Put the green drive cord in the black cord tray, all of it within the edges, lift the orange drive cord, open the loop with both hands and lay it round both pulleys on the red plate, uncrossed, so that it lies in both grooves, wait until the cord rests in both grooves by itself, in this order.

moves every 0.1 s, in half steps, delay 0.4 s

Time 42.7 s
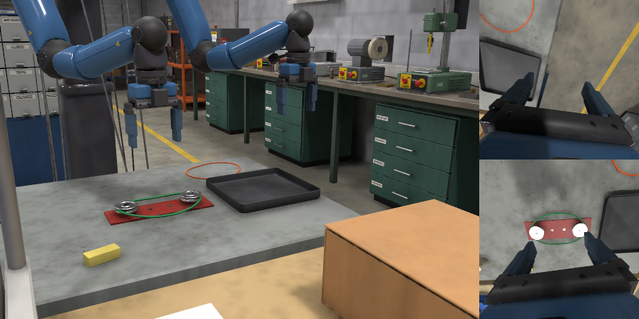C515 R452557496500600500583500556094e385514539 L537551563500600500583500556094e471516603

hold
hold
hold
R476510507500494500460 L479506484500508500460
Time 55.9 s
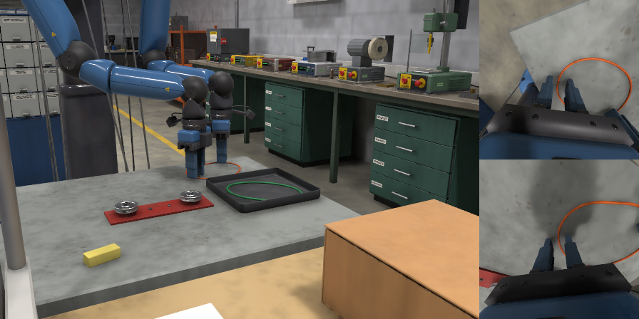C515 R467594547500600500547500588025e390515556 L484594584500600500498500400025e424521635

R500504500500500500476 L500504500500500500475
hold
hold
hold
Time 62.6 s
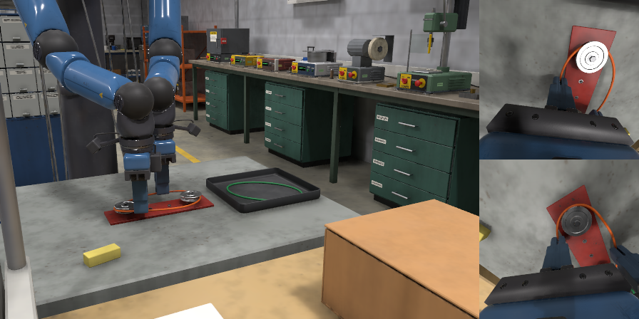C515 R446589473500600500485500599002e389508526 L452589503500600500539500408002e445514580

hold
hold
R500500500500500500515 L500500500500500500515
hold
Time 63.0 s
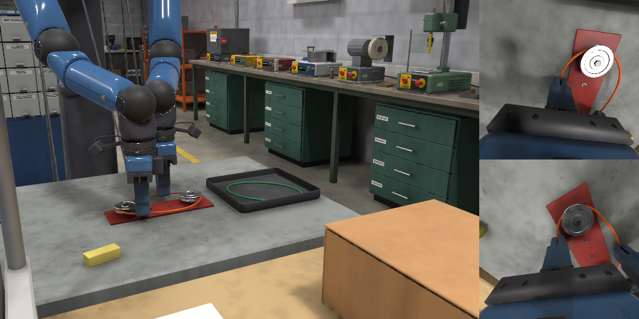C515 R447590473500600500484500599002e390507525 L452591504500600500539500408002e445515582

hold
hold
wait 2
R499496503 L498496501
R499482503 L498482501
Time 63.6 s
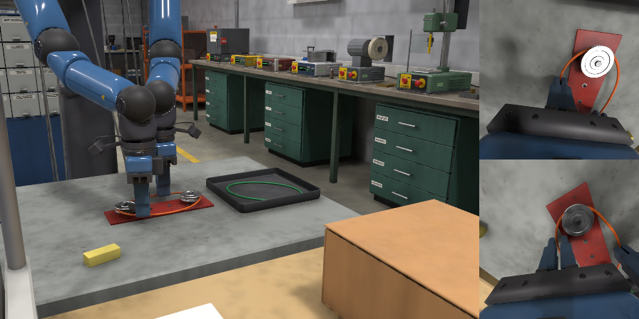C515 R447590473500600500484500599017e391507525 L452591504500600500539500408005e445515582

R497468499 L501466502
R491458493500498500500 L510454508
R482454485500494500500 L519452521
R464462470500490500500 L539462542
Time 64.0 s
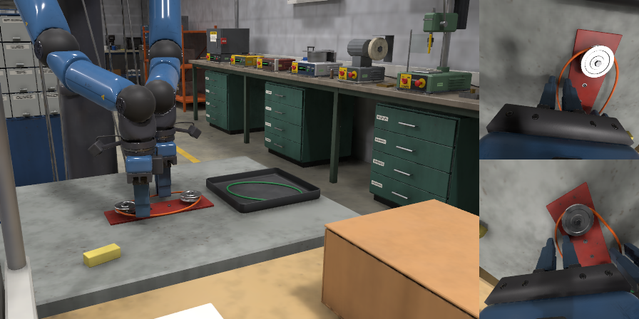C515 R447590474500600500484500599017e390507525 L452591504500600500539500408017e445515582

R448472459500486500500 L555472558
R442476453501484502500 L562476565
R444476452501484502500 L564478564
R452480459500488500500 L553482554
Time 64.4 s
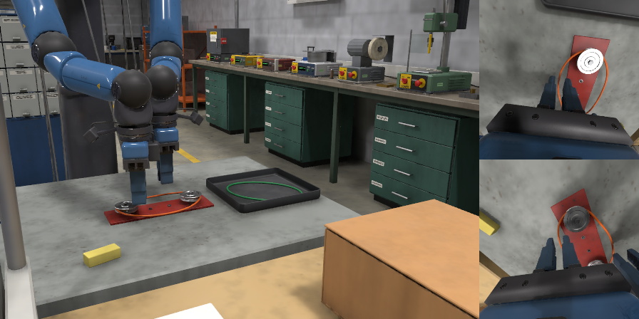C515 R445581472500600500482500598017e387509526 L454582507500600500539500408017e445516586

R464486470500492500500 L538486540
R481494483 L521492523
R494498494500498500500
hold
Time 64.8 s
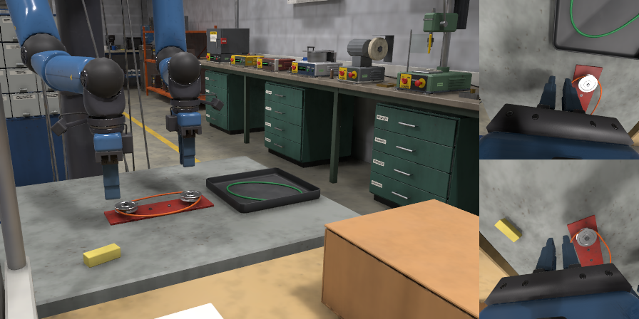C515 R433576462500600500470500596017e382510523 L467576520500600499539500408017e447520597

hold
hold
L500500500
hold
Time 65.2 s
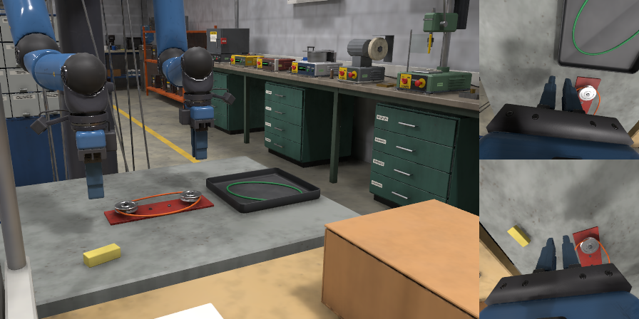C515 R428574458500600500467500594017e380510522 L472574526500600500539500408017e447521601

hold
hold
hold
hold
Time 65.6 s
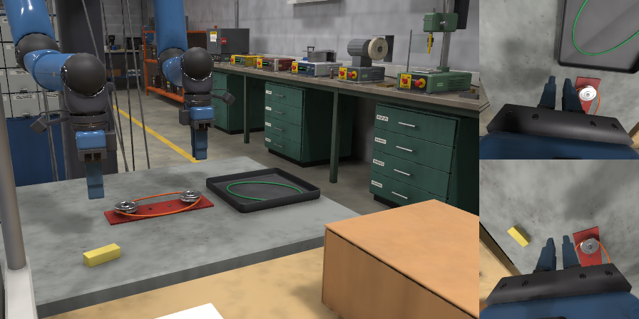C515 R428574458500600500467500594017e380510522 L472574525500600500539500408017e447521601

hold
hold
hold
hold
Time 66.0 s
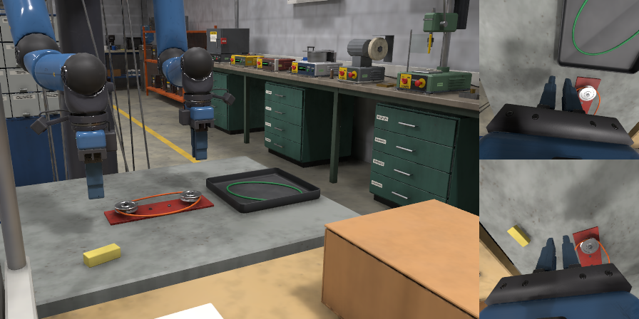C515 R428574458500600500467500594017e380510522 L472574525500600500539500408017e447521601

hold
hold
hold
hold
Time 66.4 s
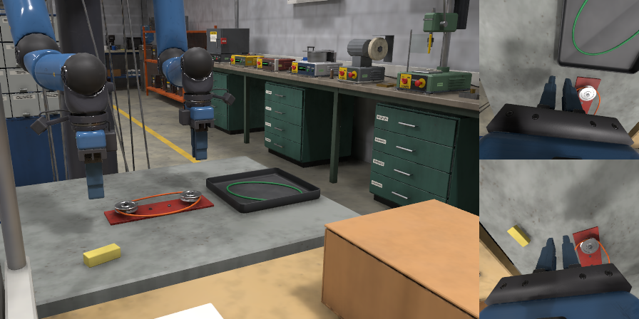C515 R428574458500600500467500594017e380510522 L472574525500600500539500408017e447521601

hold
hold
hold
hold
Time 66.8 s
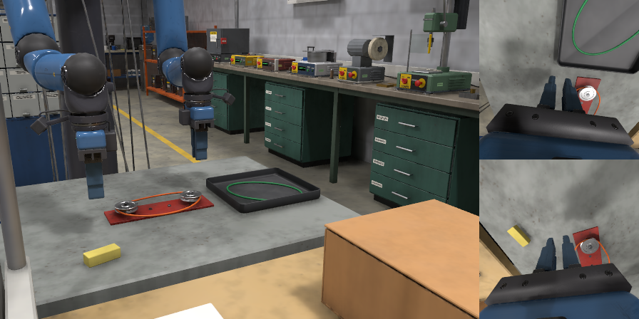C515 R428574458500600500467500594017e380510522 L472574525500600500539500408017e447521601

hold
hold
hold
hold
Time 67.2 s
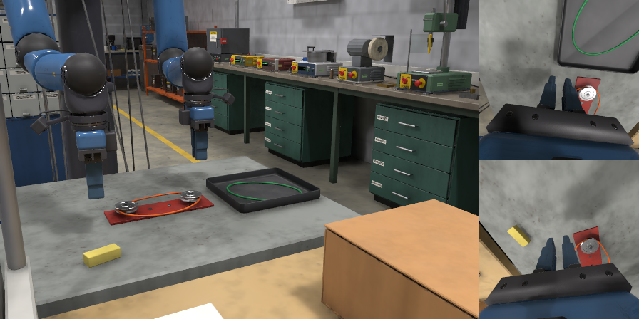C515 R428574458500600500467500594017e380510522 L472574525500600500539500408017e447521601

hold
hold
hold
hold
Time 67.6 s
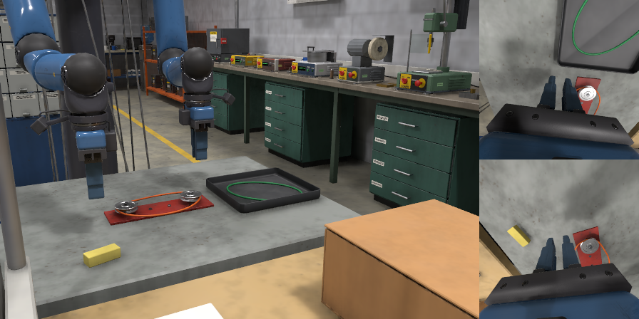C515 R428574458500600500467500594017e380510522 L472574525500600500539500408017e447521601

hold
hold
hold
hold
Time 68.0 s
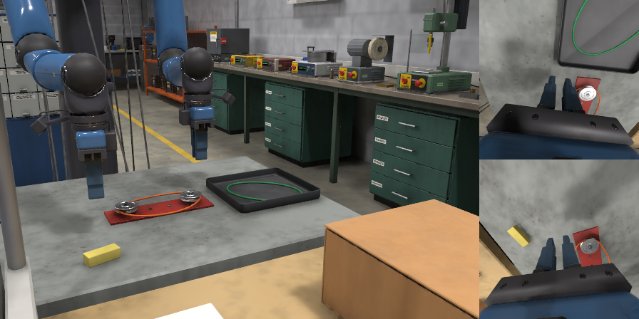C515 R428574458500600500467500594017e380510522 L472574525500600500539500408017e447521601

done
